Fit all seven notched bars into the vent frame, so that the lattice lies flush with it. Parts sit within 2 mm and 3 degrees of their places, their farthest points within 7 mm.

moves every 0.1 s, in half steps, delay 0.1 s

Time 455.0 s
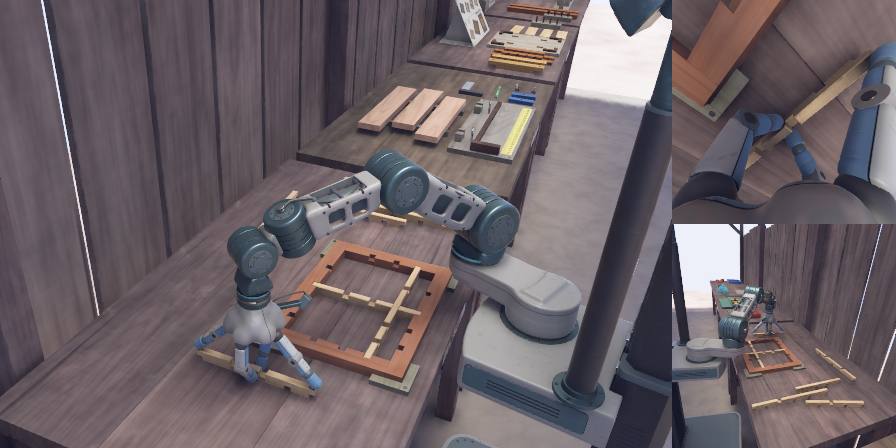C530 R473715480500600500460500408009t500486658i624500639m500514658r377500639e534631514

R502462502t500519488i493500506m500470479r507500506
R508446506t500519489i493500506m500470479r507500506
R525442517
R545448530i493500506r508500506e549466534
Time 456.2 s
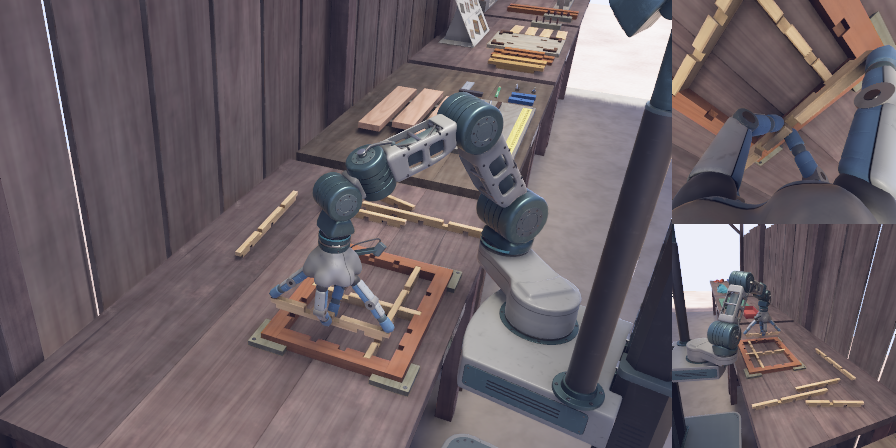C530 R509700505498600499461499408008t500486657i621500640m500513657r379500641e569610535

R531510523
R514518509
R504526502
R500532500
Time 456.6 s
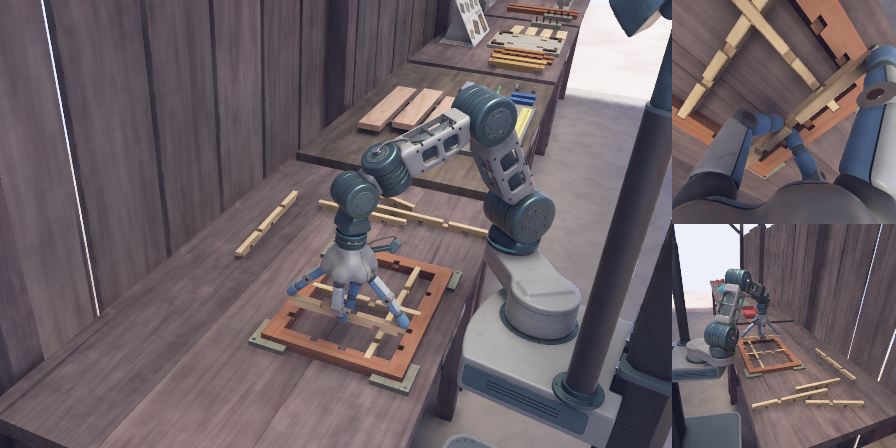C530 R516703510499600498461498408008t500486657i621500640m500513657r380500642e575607539

R500526500
R500518500
hold
hold
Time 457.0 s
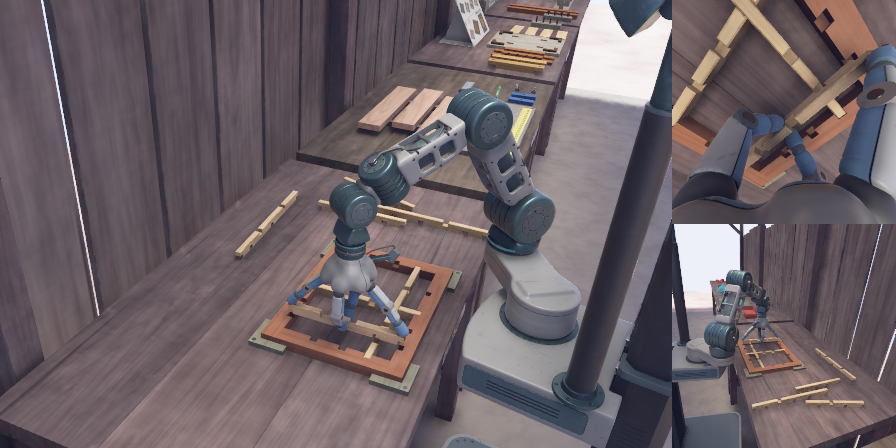C530 R516708510499600498461498408008t500486657i621500640m500513657r380500642e574608538

hold
R500502498
R500506498500498502500
R500508498e506506498
R500508500
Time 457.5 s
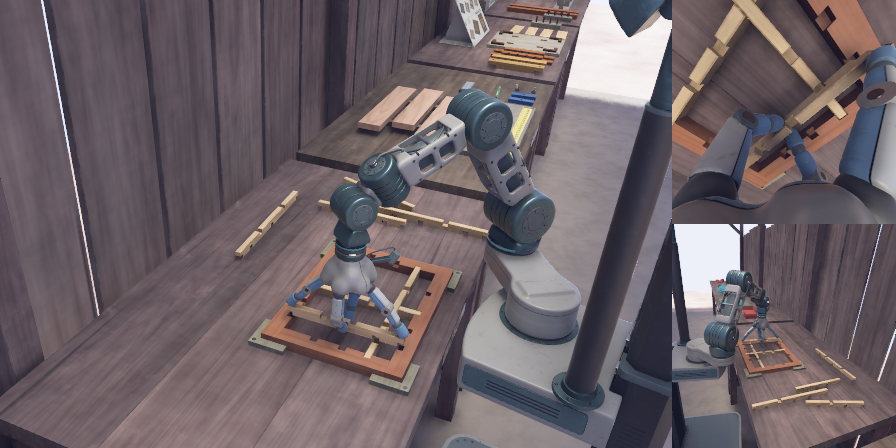C530 R515709509499600498462498408008t500486657i621500640m500513657r380500642e574609537

R500510502
R498510500
R500510500
R500510500
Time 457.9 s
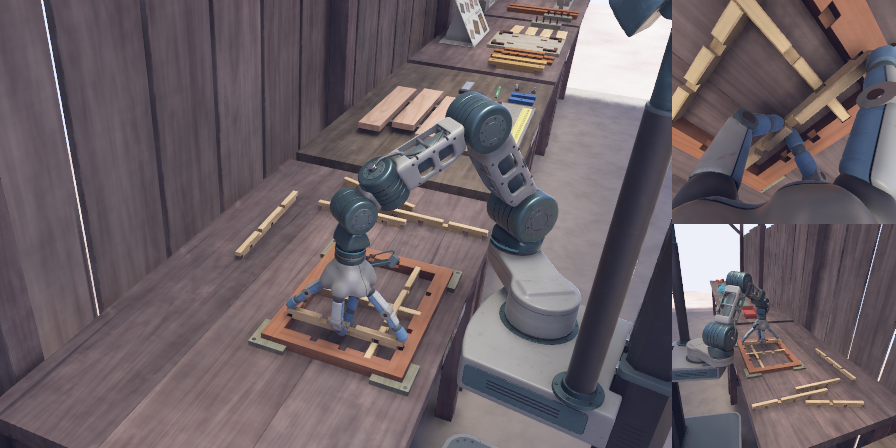C530 R515710510499600498462498408008t500486657i621500640m500513657r380500642e573610537

R500510500
R500510500
R502512500
R500512500m500469478r507500505
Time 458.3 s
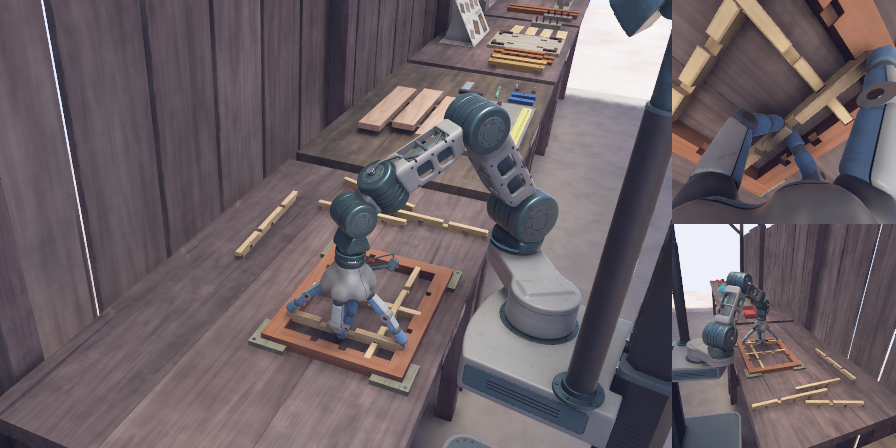C530 R515713509498600498462498408008t500486657i621500640m500513657r380500641e573610537

R500510500
hold
R500506502498500496500
hold
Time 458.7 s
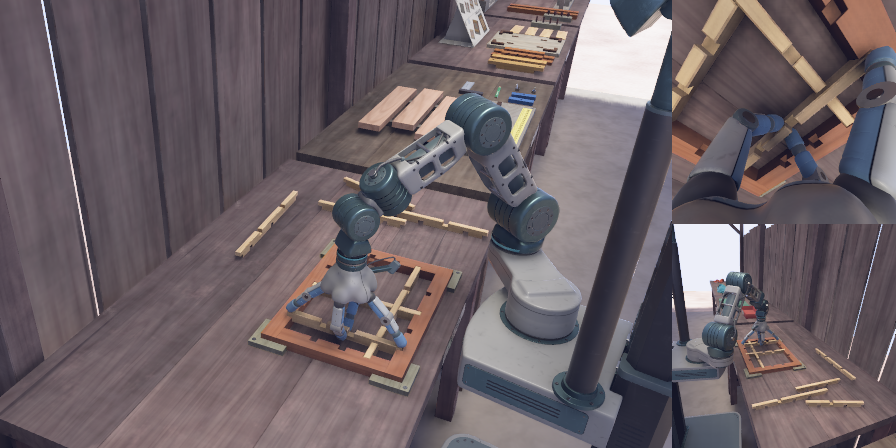C530 R515713509497600499462498408008t500486657i620500641m500513657r379500641e573610537

hold
R502504502500502498500
R502504504
R504502504498504498500
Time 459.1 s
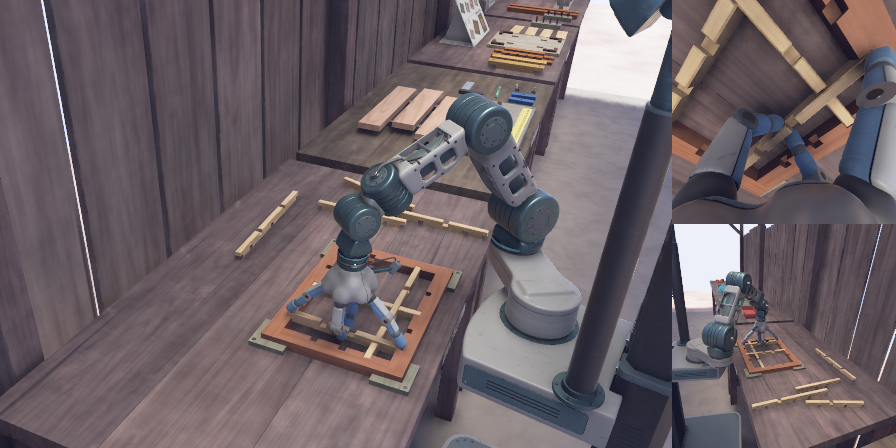C530 R515714510496600499461498408008t500486657i620500641m500513657r380500641e573610537

hold
R502502504500502496500
R500504502500502494500
R500508500498500496500
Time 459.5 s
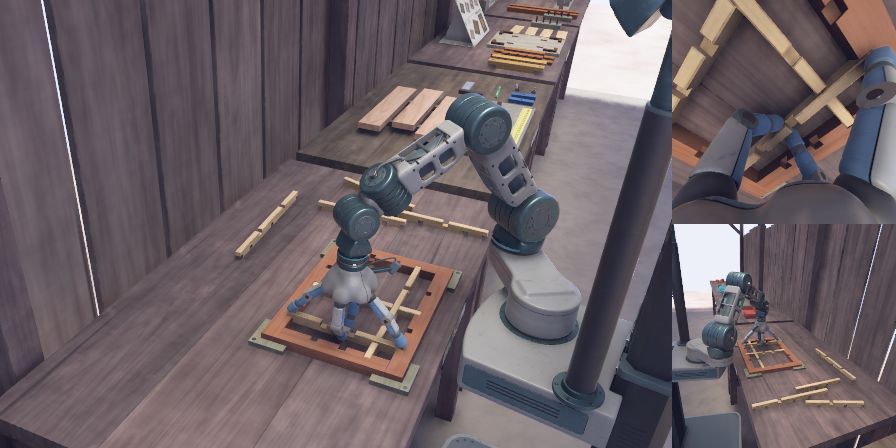C530 R516714510498600498461498408008t500486657i620500641m500513657r380500641e572611537

R498510500
R498510500500498500500
R498510500
R500512500
